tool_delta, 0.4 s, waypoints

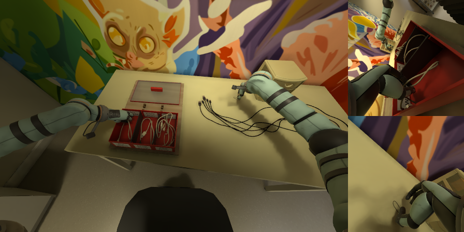R 369 509 474, 0 100 -1, 37 1 93, 12, tips 14 22 91, 14 57 92, 5 37 62. L -222 480 292, 1 95 32, -97 8 -23, 0, tips 18 -33 104, 18 -44 104, 3 -43 102. Base. Head 2 44. Camera 534, -1 84 55, 100 1 0

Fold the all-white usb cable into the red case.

R500500500500500500501t500500500i500500500m500500499 L499501486506500500500t500498499i500503499m500500500 B500500500 E499499
